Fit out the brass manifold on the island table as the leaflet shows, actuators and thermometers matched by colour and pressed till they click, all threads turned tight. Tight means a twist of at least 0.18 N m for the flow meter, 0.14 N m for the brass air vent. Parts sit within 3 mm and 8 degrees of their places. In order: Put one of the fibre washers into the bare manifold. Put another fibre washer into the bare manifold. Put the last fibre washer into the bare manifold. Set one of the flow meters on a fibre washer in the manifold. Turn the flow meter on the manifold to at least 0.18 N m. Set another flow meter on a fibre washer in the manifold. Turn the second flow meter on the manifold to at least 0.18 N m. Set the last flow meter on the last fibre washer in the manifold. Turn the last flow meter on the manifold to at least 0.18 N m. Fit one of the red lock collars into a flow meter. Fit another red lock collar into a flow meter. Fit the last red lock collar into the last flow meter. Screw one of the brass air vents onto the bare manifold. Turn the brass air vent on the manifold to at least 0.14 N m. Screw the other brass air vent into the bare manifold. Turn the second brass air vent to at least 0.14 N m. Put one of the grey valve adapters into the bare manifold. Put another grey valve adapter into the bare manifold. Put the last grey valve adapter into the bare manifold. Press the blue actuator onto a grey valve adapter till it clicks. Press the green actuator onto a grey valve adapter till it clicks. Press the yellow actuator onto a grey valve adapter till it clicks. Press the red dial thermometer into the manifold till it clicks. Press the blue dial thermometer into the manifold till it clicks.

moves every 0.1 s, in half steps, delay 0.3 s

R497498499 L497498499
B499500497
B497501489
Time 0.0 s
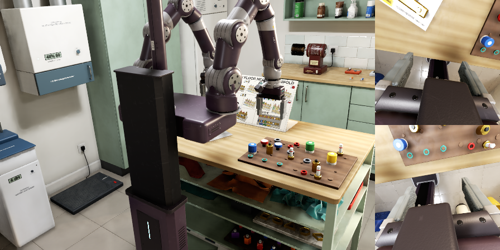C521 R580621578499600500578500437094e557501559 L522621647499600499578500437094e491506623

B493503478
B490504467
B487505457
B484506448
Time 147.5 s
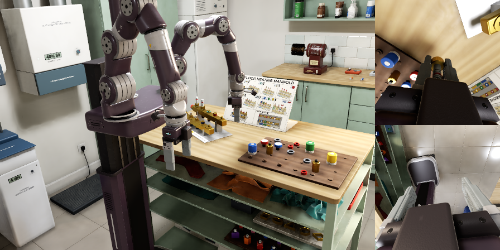C521 R484621487499600501451500413094e462501506 L552653659500600499507501600026e530530647

L458492573502462499500
L457492574501462502500
L456490577501462502500
L455490580503462501500
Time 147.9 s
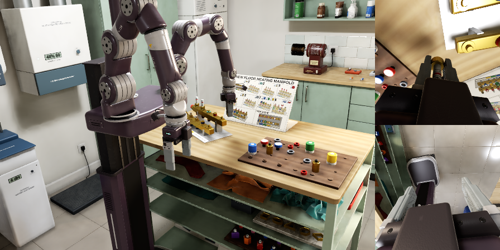C521 R484621487499600501451500413094e462501506 L545651672501600499483501598026e523529656

L454490581501464502500
L451492584501464502500
L448494591501462502500
L448502594503464501500
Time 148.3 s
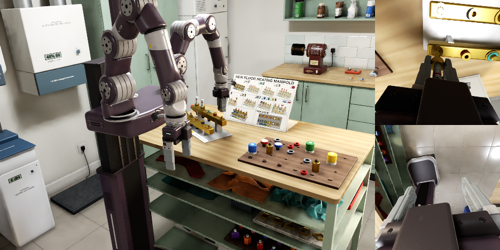C521 R484621487499600501451500413094e462501506 L536650689500600499456501590026e515530665

L449514588503468501500
L464528563503478501500
L479534534503486501500
L491524512
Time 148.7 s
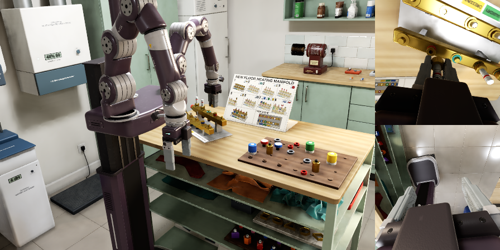C521 R484621488499600501451500413094e462501506 L524650710500600499432501573026e507535675

hold
L499498498500500500500
hold
hold
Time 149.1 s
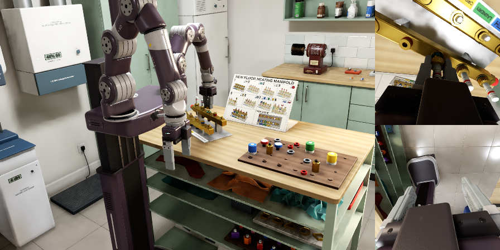C521 R484621488499600500451500413094e462501506 L522656715500600500427500569026e506540679

hold
L500502500
L500504500
L500504500
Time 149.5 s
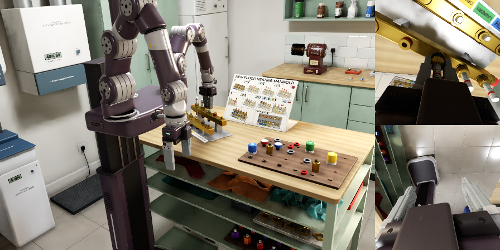C521 R484621488499600500451500413094e462501506 L522656715500600500427500569026e506541679

L500504500
L499504498
L499504498
L499504498
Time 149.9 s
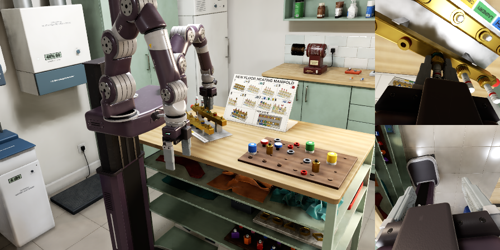C521 R484621488499600500451500413094e462501506 L522657715500600500427500569026e506542679

L499504498
L499506498
L500506500
hold
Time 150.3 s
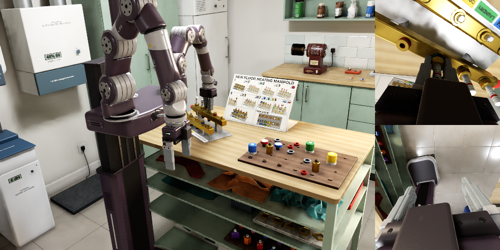C521 R484621487499600500451500413094e462501506 L522658715500600500427500569026e507543679

hold
L501500502502546499500
L501500502502590499500
L501500502500606500500
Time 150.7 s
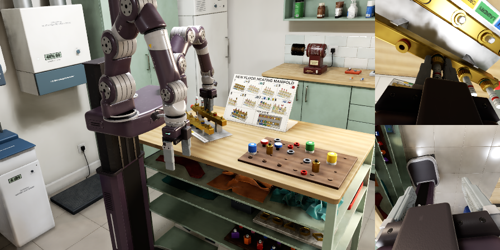C521 R484621487499600500451500413094e462501506 L522659715500600499427500569026e507543680

L501500502501608502500
L501500502502610499500
L501500502502610499500
L501500502500608500500
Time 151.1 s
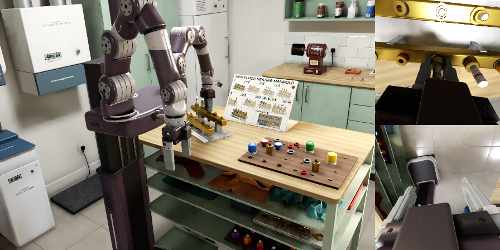C521 R484621487500600500451500413094e462501506 L522659715500600499481500598026e507544680

L501500502501608502500
L501500502503610501500
L501500502500610500500
L501500502500608500500
